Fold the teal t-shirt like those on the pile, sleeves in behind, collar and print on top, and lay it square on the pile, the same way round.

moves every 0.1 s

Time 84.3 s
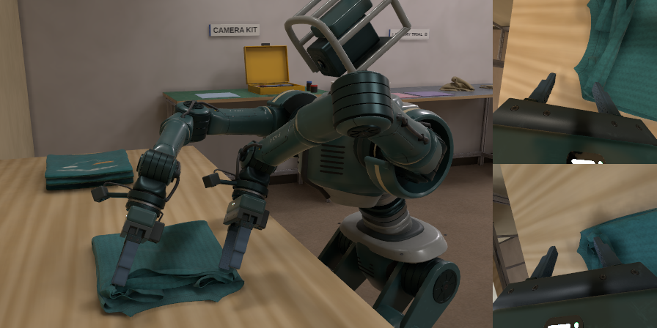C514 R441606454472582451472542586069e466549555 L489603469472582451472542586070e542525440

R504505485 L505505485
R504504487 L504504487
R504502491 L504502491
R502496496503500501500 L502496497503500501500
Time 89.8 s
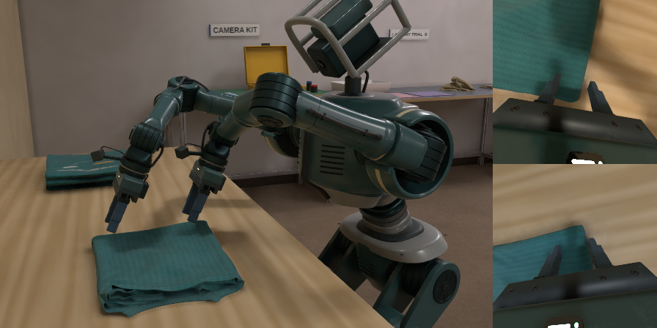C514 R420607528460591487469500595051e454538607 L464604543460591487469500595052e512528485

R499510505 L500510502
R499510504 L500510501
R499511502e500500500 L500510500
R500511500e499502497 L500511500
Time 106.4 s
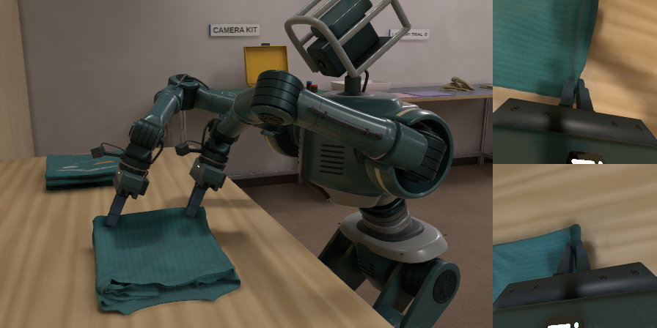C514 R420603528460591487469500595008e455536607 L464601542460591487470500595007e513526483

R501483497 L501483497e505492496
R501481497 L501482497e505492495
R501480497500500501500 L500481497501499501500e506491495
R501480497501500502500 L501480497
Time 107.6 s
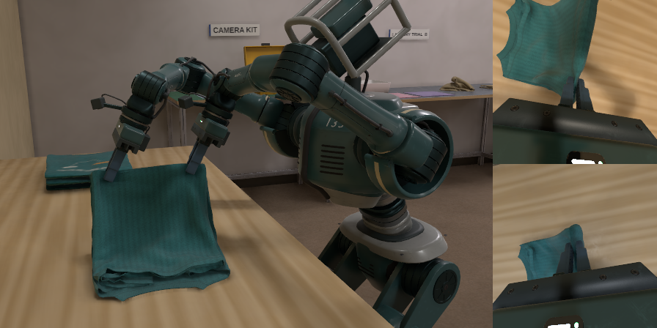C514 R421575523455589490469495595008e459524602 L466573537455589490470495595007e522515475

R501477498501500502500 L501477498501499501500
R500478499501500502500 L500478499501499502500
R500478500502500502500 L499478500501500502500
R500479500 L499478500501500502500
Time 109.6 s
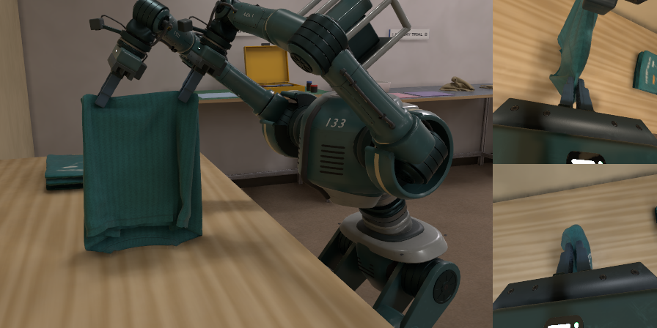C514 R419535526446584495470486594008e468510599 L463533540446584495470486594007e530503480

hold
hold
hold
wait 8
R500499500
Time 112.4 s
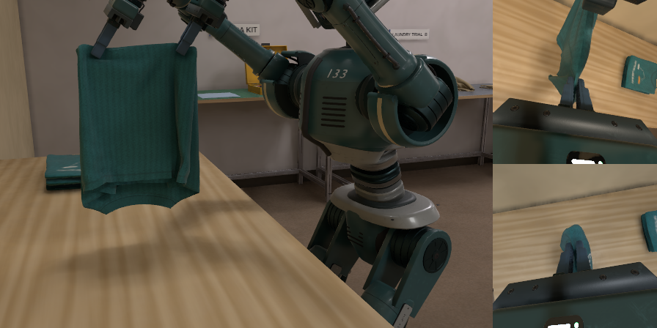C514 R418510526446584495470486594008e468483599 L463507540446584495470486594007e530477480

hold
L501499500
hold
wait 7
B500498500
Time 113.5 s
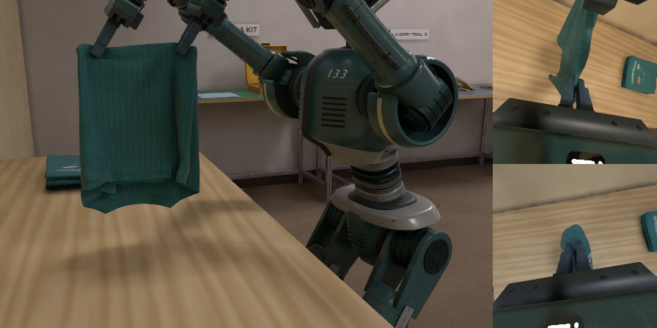C514 R419509526446584495470486594008e468483599 L463507540446584495470486594007e530477480

B500495500
B499492500
B499489500
B499486500
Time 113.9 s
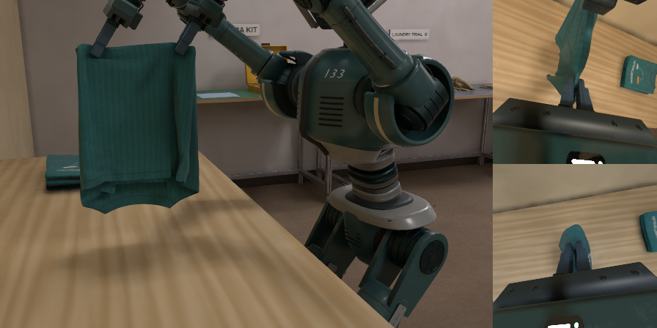C514 R417509529446584495470486594008e467483602 L462507543446584495470486594007e529477483

B498483500
B498481500
B498478500
B498476500
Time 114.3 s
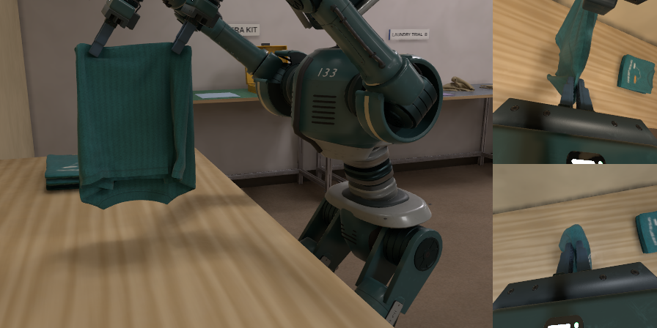C514 R414509537446584495470486594008e464483610 L459507551446584495470486594007e526477491

B498473500
B497471500
B497469500
B497468500
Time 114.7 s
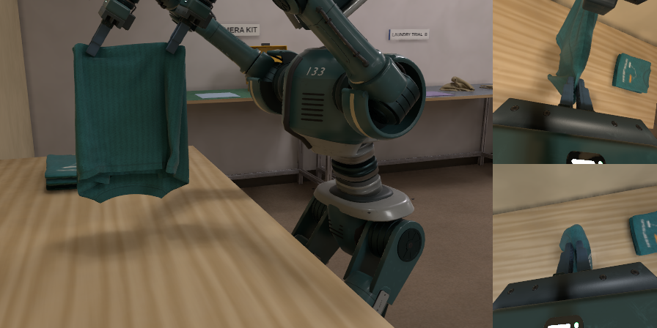C514 R409509549446584495470486594008e459483622 L454507563446584495470486594007e521477503

B497466500
B497465500
B497463500
B496462500
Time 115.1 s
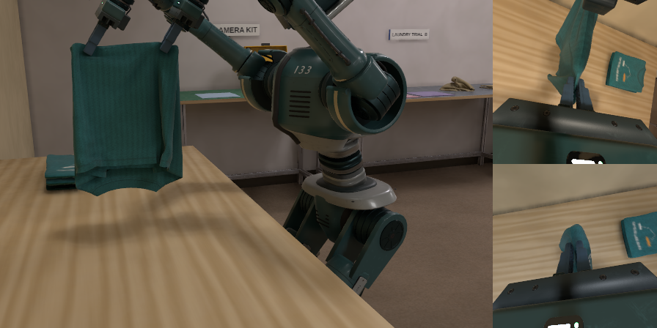C514 R403509563446584495470486594008e453483636 L448507577446584495470486594007e515477517

B496462500
B496462500
B497461500
B497461499
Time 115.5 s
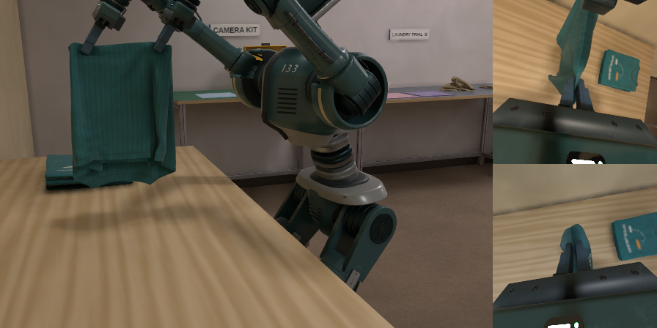C514 R397509579446584495470486594008e446483652 L441507593446584495470486594007e509477533

B496462499
B496462500
B497463500
B497464500
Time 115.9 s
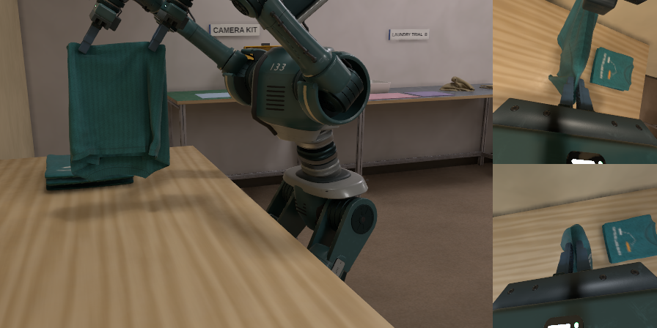C514 R390509595446584495470486594008e440483668 L435507609446584495470486594007e502477549

B497465500
B497466500
B497468500
B497470500
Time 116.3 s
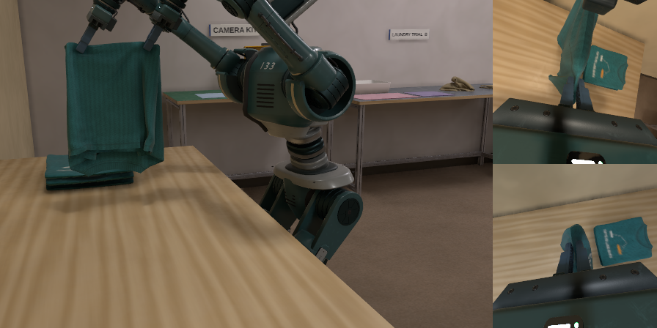C514 R384509609446584495470486594008e434483682 L429507623446584495470486594007e496477563

B497472500
B497474500
B498477500
B498480500
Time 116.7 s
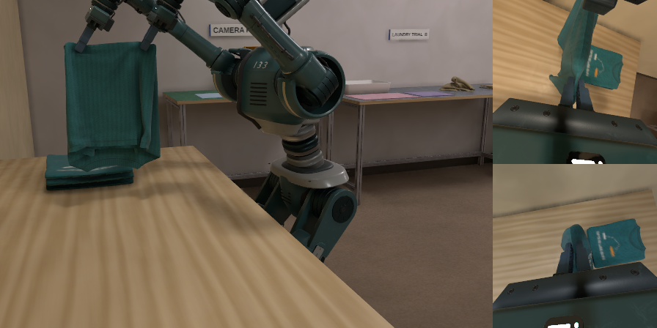C514 R380509620446584495470486594008e430483692 L424507634446584495470486594007e492477573

B498482500
B499484500
B499487500
B499491500
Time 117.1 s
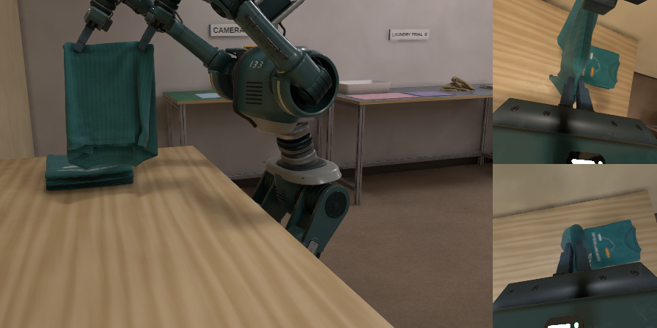C514 R377509627446584495470486594008e427483699 L422507640446584495470486594007e489477580

B499494500
B500496500
hold
hold
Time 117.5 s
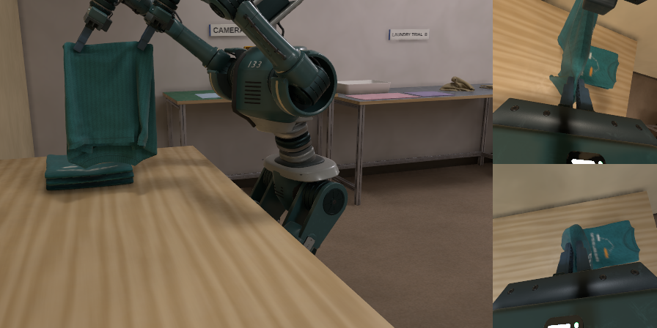C514 R377509628446584495470486594008e426483701 L421507642446584495470486594007e488477582

B500499500
B500497500
B499496500
B499495500
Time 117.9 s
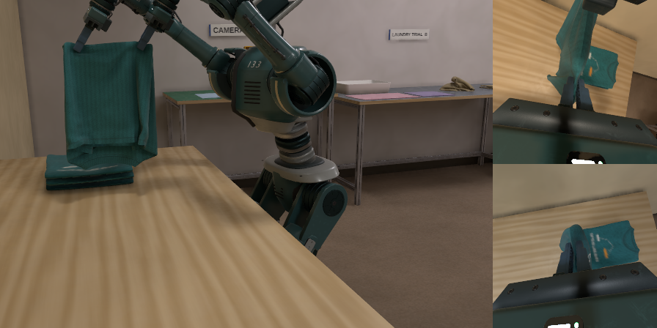C514 R376509629446584495470486594008e426483702 L420507643446584495470486594007e488477583

B499495500
B500494500
B500493500
B499492500
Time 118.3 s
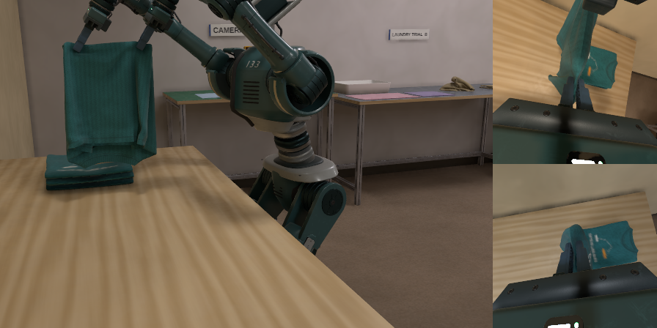C514 R375509631446584495470486594008e425483704 L420507645446584495470486594007e487477585

B499492500
B499492500
B499491500
B499490500
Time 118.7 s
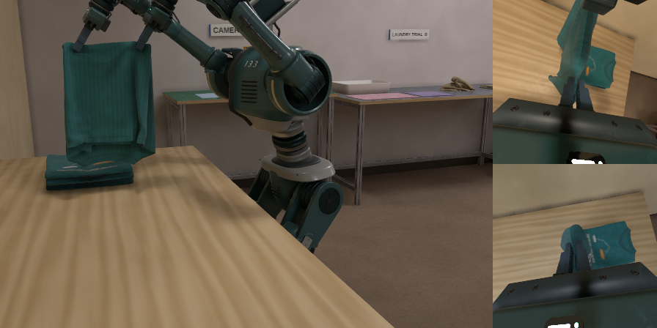C514 R374509635446584495470486594008e424483708 L418507649446584495470486594007e486477589

B499490500
B499490500
B499490500
B499490500
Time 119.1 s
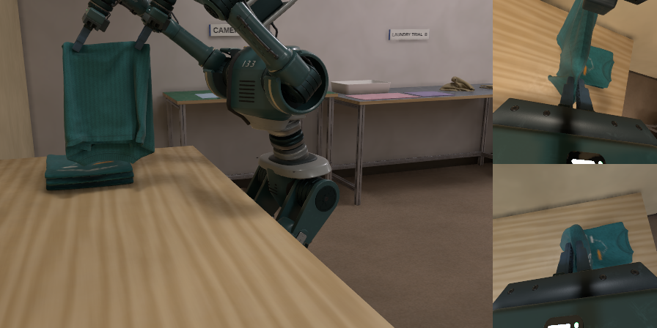C514 R372509639446584495470486594008e422483712 L417507653446584495470486594007e484477593

B499489500
B499489500
B500490500
B500490500
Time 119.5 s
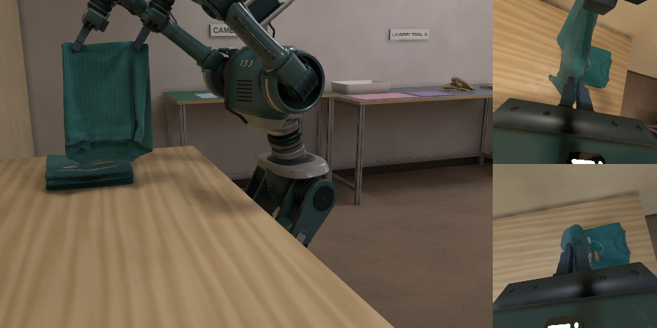C514 R370509644446584495470486594008e420483716 L415507658446584495470486594007e482477597

B499490500
B499490500
B499491500
B499492500
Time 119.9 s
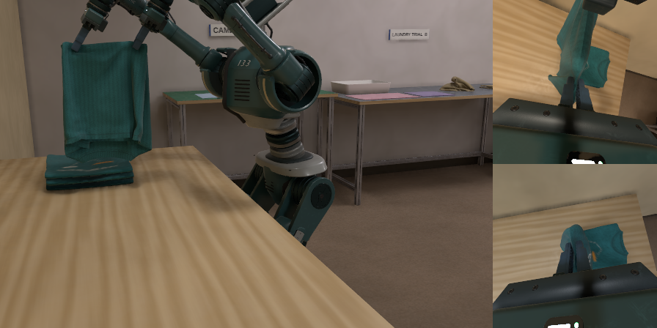C514 R369509648446584495470486594008e418483720 L413507661446584495470486594007e480477601

B499492500
B499492500
B499493500
B500494500
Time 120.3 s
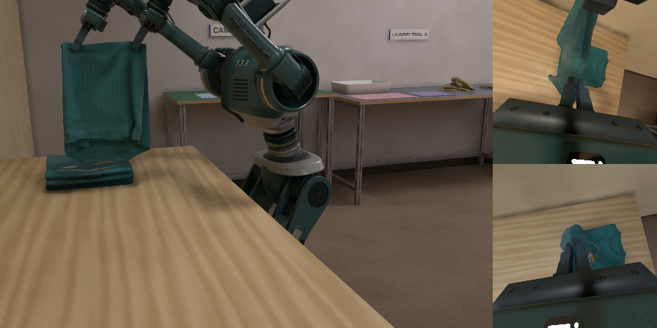C514 R367509651446584495470486594008e417483723 L412507665446584495470486594007e479477604

B500495500
B500496500
B499497500
B499497500
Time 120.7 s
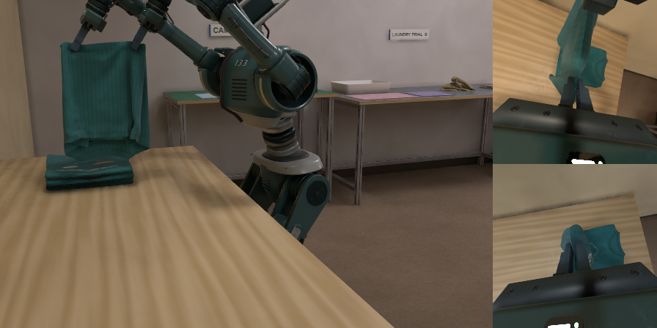C514 R367509652446584495470486594008e416483725 L411507666446584495470486594007e478477606

hold
hold
hold
hold
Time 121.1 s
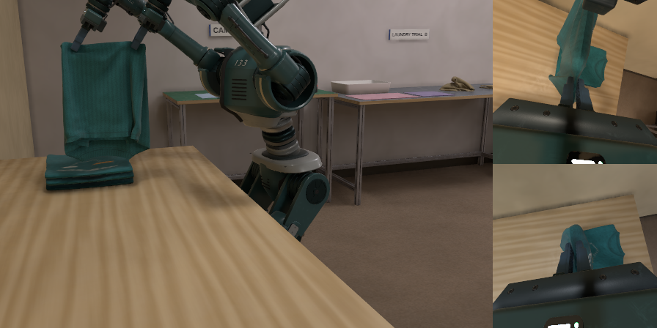C514 R367509653446584495470486594008e416483725 L411507667446584495470486594007e478477606

hold
hold
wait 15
B499498500
B498493500
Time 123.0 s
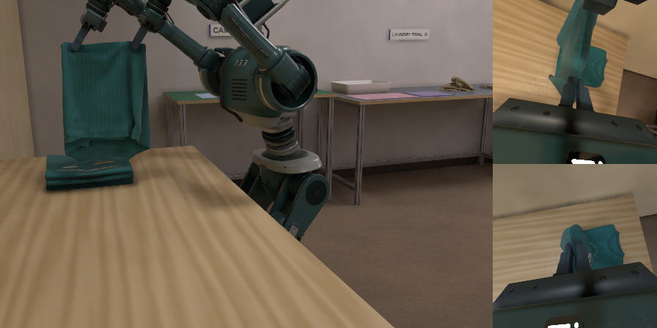C514 R367509653446584495470486594008e416483726 L411507667446584495470486594007e478477607

B497486500
B496481500
B494476500
B493472500
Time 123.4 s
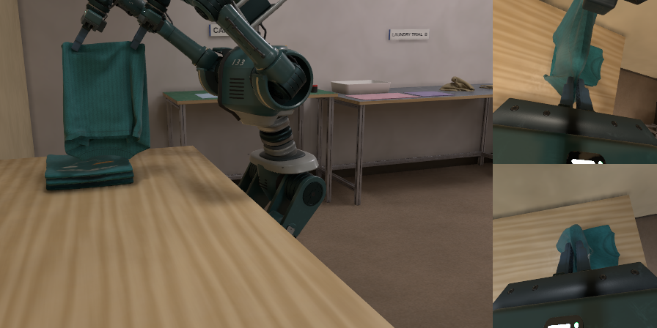C514 R364509662446584495470486594008e414483733 L409507676446584496470486594007e476477614

B492468500
B491466500
B491466500
B492466500
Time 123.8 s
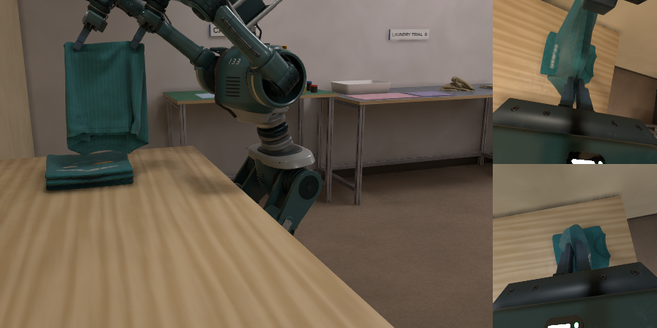C514 R361509678446584495470486594008e411483748 L405507692446584495470486594007e473477629

B492467500
B492468500
B493471500
B494476500
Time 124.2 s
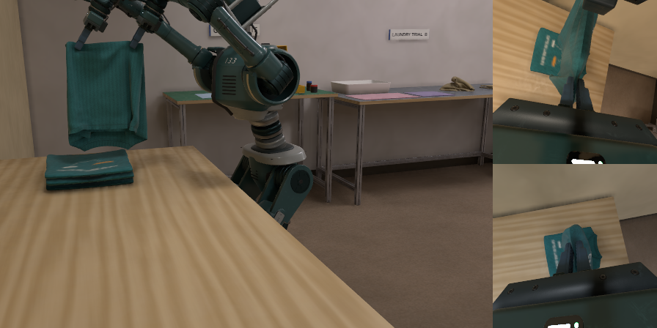C514 R357509691446584495470486594008e407483762 L402507705446584495470486594007e469477643

B495481500
B496486500
B498492500
hold
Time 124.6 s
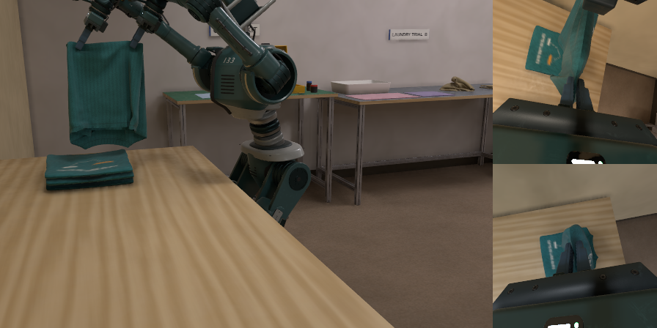C514 R356509697446584495470486594008e406483769 L400507711446584495470486594007e468477650

B500499500
hold
B499497500
B499496500
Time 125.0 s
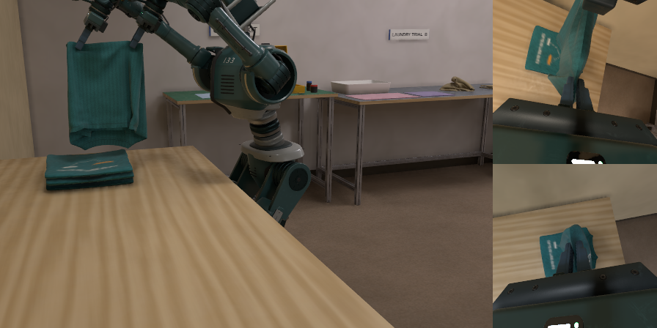C514 R356509697446584495470486594008e406483769 L400507711446584495470486594007e468477650

B499495500
B499495500
B499494500
B498494500
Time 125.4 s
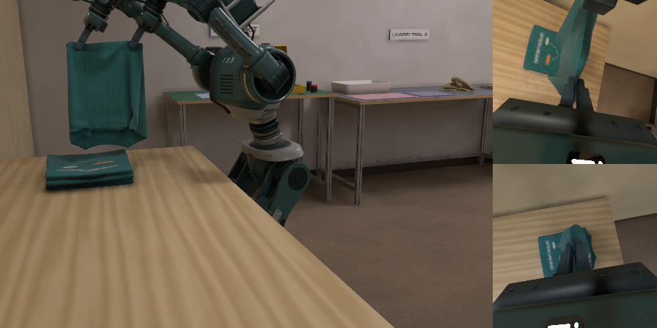C514 R355509699446584495470486594008e405483772 L400507713446584495470486594007e467477653

B498493500
B498492500
B498492500
B498491500
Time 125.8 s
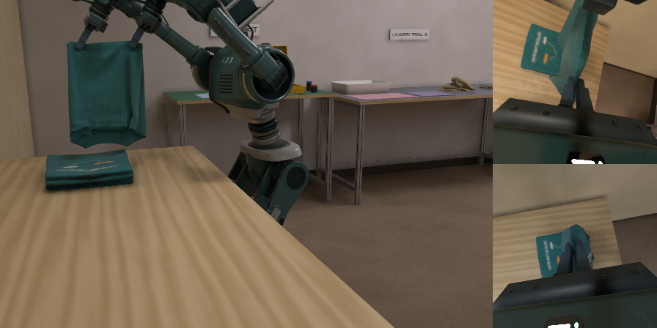C514 R354509703446584495470486594008e404483775 L399507717446584495470486594007e466477656

B498491500
B498490500
B497490500
B497490500
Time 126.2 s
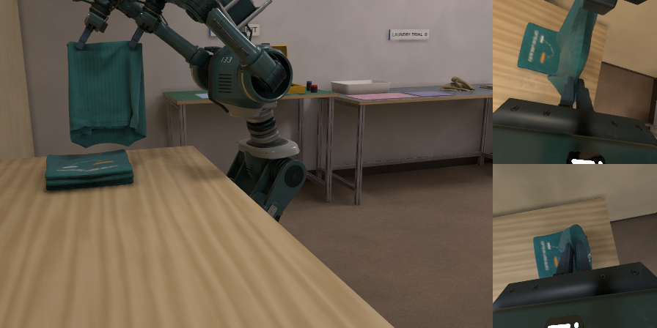C514 R353509707446584495470486594008e403483779 L398507721446584495470486594007e465477660

B497490500
B498490500
B498490500
B498490500
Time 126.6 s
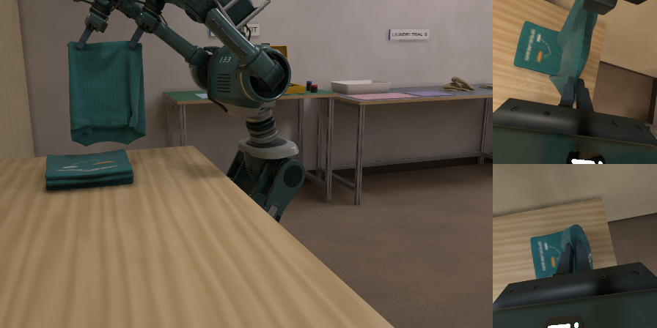C514 R352509712446584495470486594008e402483784 L396507726446584495470486594007e464477665

B497490500
B497490500
B498490500
B498491500
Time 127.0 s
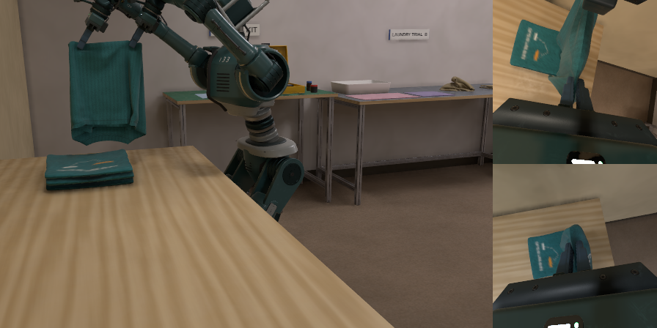C514 R351509716446584495470486594008e401483788 L395507730446584495470486594007e463477669

B498492500
B498492500
B498493500
B498493500
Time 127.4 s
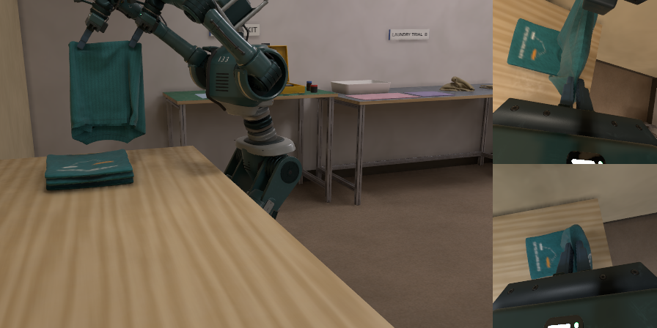C514 R350509720446584495470486594008e400483792 L395507733446584495470486594007e462477673

B498494500
B499495500
B499496500
B499496500
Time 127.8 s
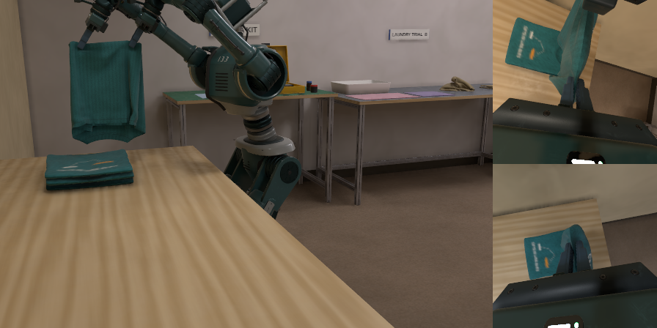C514 R350509722446584495470486594008e400483794 L394507735446584495470486594007e462477675

hold
B500498500
hold
hold
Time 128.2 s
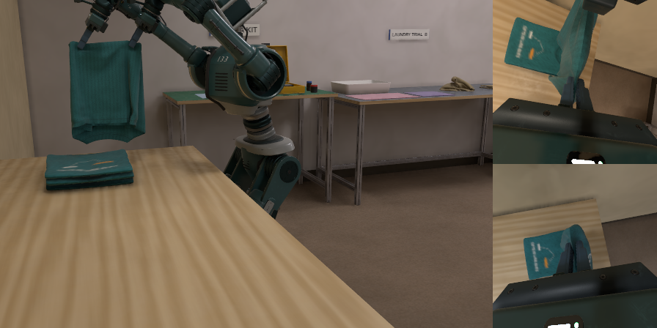C514 R350509722446584495470486594008e399483795 L394507736446584495470486594007e461477676

hold
hold
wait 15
R495500502 L495501502502500501500
R490501503 L489501503503500501500
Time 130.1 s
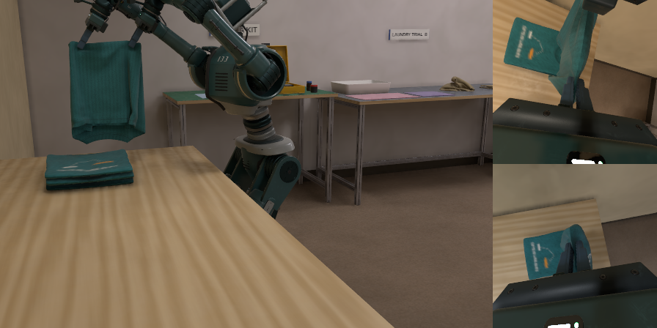C514 R349509723446584495470486594008e399484795 L393507737445584496470485594007e461477676

R487502504499500501500 L487501504504500501500
R487502504 L487502504504500502500
R488501504 L488502504504500502500
R488501503 L488501504504500502500
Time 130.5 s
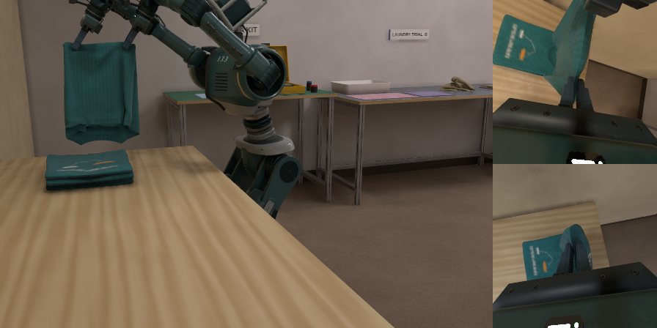C514 R343510724445583494470487594008e398485796 L387508738444583501470478593007e458479677

R487501504499500501500 L488500504503500502500
R487501504 L488501504503500502500
R488501504 L488501504504500502500
R488501503499499501500 L488501504504500502500
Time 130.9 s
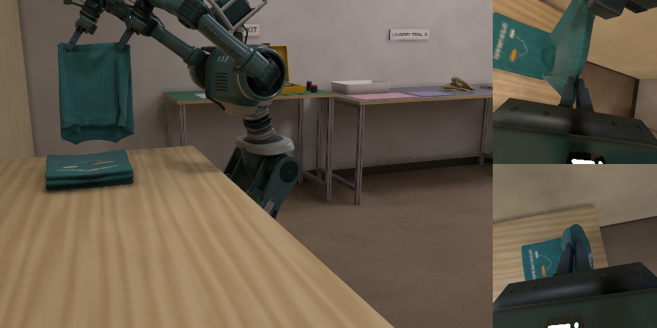C514 R338511726444583494470487595008e397487796 L382508740442581505471473592007e456482678

R488501503 L488501504504500502500
R488501504 L488501504504500502500
R488501504 L488501504504500502500
R488501503499500501500 L488501504504500501500
